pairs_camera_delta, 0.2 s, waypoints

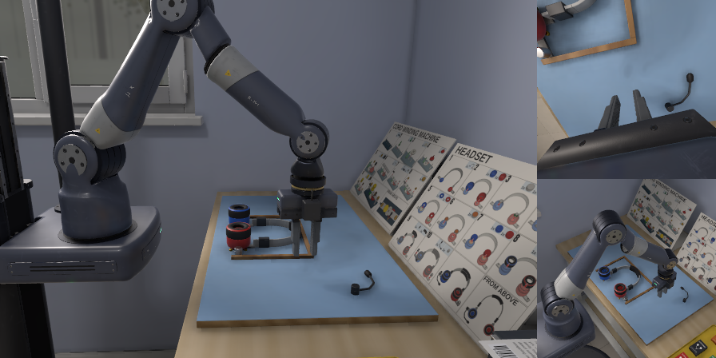R 73 141 780, -2 97 25, 99 -2 15, 26. Base. Camera 409, 1 -97 -25

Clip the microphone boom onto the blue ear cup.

position x=+45 y=+14 z=-27 rotation rx=-0.3 ry=-5.7 rz=-1.9 | base forward=+0 left=+1 turn_left=+0.0
